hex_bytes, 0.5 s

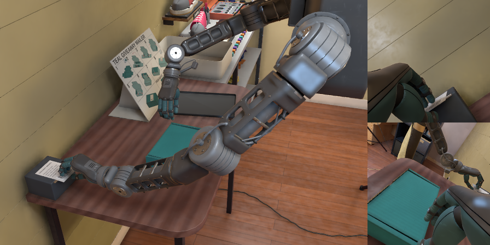R -53 778 1291, 8 100 -4, -36 -1 -93, 34, tips 15 22 125, 21 71 126, 4 71 125, -13 72 122. L -382 821 998, -72 63 29, 58 78 -25, 15, tips 15 -31 124, 21 -61 125, 4 -62 125, -13 -61 122. Base. Camera 1741, -1 54 84, 100 2 0

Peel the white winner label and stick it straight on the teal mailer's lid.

800800800800800800A4F8008008008008008008008008008008008008007EB7F0800800800FC08037CE80D80086E802800870802800862801800800800
